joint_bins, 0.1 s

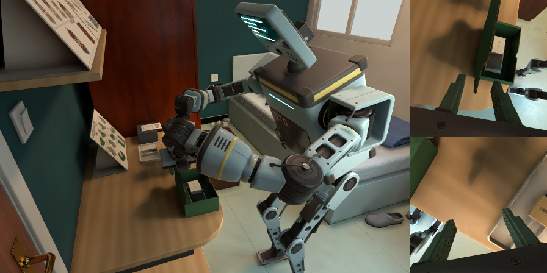R joints 76 50 -52 109 64 -94 2, 512 -271 878, 18 7 -98, 71 -70 8, 71. L joints 106 30 -66 74 101 -88 -47, 594 118 1016, -4 -49 -87, -100 3 3, 40. Torso joints 420. Base. Camera 709 795 1517, -25 -84 -49, -95 31 -3

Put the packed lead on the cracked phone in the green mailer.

131 129 127 118 132 128 106 165 128 128 128 128 128 128 128 92 128 128 128 128
